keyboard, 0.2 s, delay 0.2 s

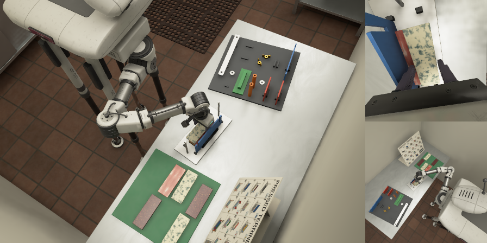R -38 1365 651, 0 100 -1, -78 0 63, 55. Base. Camera 1416, -8 89 44, 100 9 0

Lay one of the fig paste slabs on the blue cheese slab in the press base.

> a6 s7 k1 l1
